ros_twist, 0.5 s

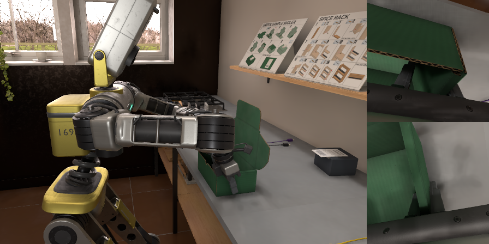R 457 -48 22, 32 6 -95, 17 -98 0, 9. L 425 146 31, 32 6 -95, -19 98 0, 43. Base. Camera 222 -887 511, 7 96 -28, 100 -7 1

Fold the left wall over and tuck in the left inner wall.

right_twist: {linear: {x: 0.000, y: 0.000, z: 0.000}, angular: {x: 0.00, y: 0.00, z: 0.00}}
right_gripper: {position: 0.007}
left_twist: {linear: {x: -0.003, y: 0.019, z: 0.004}, angular: {x: 0.02, y: 0.00, z: 0.00}}
left_gripper: {position: 0.019}
cmd_vel: {linear: {x: 0.000, y: 0.000}, angular: {z: 0.000}}
